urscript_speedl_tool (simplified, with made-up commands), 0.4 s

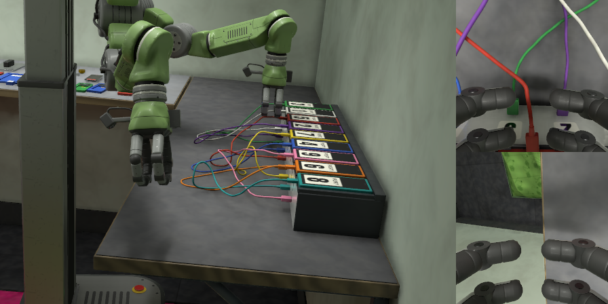R -100 396 974, 12 91 -39, 9 38 92, 15, tips 18 -16 131, 18 15 130, -18 15 130, -18 -16 130. L 155 426 1654, 0 100 0, 5 0 100, 25, tips 18 20 131, 18 -20 131, -18 -21 130, -18 20 130. Base. Camera 523, 3 31 95, 100 -8 0

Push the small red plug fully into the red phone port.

right: speedl(in_tool([0.000, 0.000, 0.000, 0.00, 0.00, 0.00]), a=5)
right: rq_move(225)
right: set_thumb([0.000, 0.000, 0.000])
right: set_index([0.000, 0.000, 0.000])
right: set_middle([0.000, 0.000, 0.000])
right: set_ring([0.000, 0.000, 0.000])
left: speedl(in_tool([-0.005, 0.001, 0.030, 0.00, 0.00, 0.00]), a=5)
left: rq_move(204)
left: set_thumb([0.000, 0.000, 0.000])
left: set_index([0.000, 0.000, 0.000])
left: set_middle([0.000, 0.000, 0.000])
left: set_ring([0.000, 0.000, 0.000])
set_base([0.000, 0.000, 0.000])
